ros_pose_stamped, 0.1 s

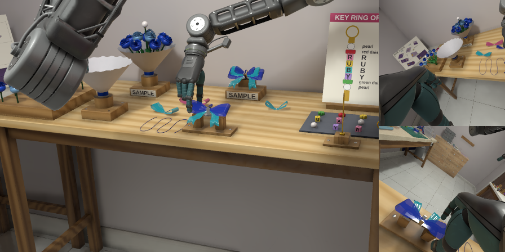R 395 -177 877, 0 0 -100, -32 95 0, 33, tips 15 14 125, 15 79 126, 7 44 71, -10 40 63. L 440 159 1065, 0 0 -100, -91 42 0, 96, tips 15 12 123, 21 -106 124, 4 -106 125, -13 -107 122. Base. Camera -611 885 1348, 65 -67 -34, -73 -68 -6
right_pose: {position: {x: 0.3947, y: -0.1774, z: 0.8766}, orientation: {x: 0.161, y: -0.987, z: -0.001, w: 0.001}}
right_gripper: {position: 0.0328}
right_thumb: {thumb_x: 0.0150, thumb_y: 0.0140, thumb_z: 0.1246}
right_index: {index_x: 0.0151, index_y: 0.0793, index_z: 0.1258}
right_middle: {middle_x: 0.0067, middle_y: 0.0444, middle_z: 0.0706}
right_ring: {ring_x: -0.0100, ring_y: 0.0401, ring_z: 0.0630}
left_pose: {position: {x: 0.4402, y: 0.1595, z: 1.0645}, orientation: {x: 0.537, y: -0.843, z: 0.002, w: 0.002}}
left_gripper: {position: 0.0960}
left_thumb: {thumb_x: 0.0151, thumb_y: 0.0120, thumb_z: 0.1231}
left_index: {index_x: 0.0211, index_y: -0.1056, index_z: 0.1242}
left_middle: {middle_x: 0.0040, middle_y: -0.1062, middle_z: 0.1253}
left_ring: {ring_x: -0.0125, ring_y: -0.1069, ring_z: 0.1216}
base: {forward: 0.0000, left: 0.0000, turn_left: 0.000}

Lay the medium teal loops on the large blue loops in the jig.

right_gripper: {position: 0.0323}
right_thumb: {thumb_x: 0.0150, thumb_y: 0.0144, thumb_z: 0.1246}
right_index: {index_x: 0.0150, index_y: 0.0789, index_z: 0.1259}
right_middle: {middle_x: 0.0057, middle_y: 0.0433, middle_z: 0.0735}
right_ring: {ring_x: -0.0100, ring_y: 0.0397, ring_z: 0.0648}
left_pose: {position: {x: 0.4400, y: 0.1593, z: 1.0648}, orientation: {x: 0.537, y: -0.843, z: 0.002, w: 0.002}}
left_thumb: {thumb_x: 0.0150, thumb_y: 0.0120, thumb_z: 0.1231}
